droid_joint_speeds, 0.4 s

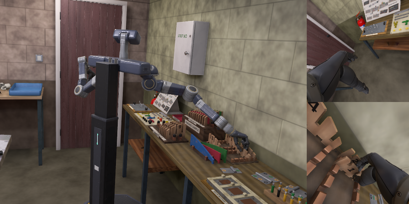R joints 46 76 116 42 -37 -34 -109, 390 -798 53, 0 -39 -92, 85 -49 21, 16, tips 15 31 124, 24 63 126, 6 62 125, -10 40 66, -22 39 60. L joints 107 59 -29 91 66 -109 -28, 221 610 289, -1 0 -100, -97 -26 1, 96, tips 15 12 123, 21 -106 124, 4 -106 125, -13 -107 122, -28 -104 102. Torso joints 673. Base. Camera -1326 -1453 710, 74 63 -22, 66 -75 7

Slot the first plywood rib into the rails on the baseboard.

[0.00, 0.00, 0.00, 0.00, 0.00, 0.00, 0.00, 1.00, 0.000, 0.015, 0.000, 0.000, -0.022, -0.001, 0.000, -0.017, 0.000, 0.000, 0.000, 0.000, 0.000, 0.000, 0.000, 0.00, 0.00, 0.00, 0.00, 0.00, 0.00, 0.00, 0.00, 0.000, 0.000, 0.000, 0.000, 0.000, 0.000, 0.000, 0.000, 0.000, 0.000, 0.000, 0.000, 0.000, 0.000, 0.000, 0.000, 0.000, 0.000, 0.000]
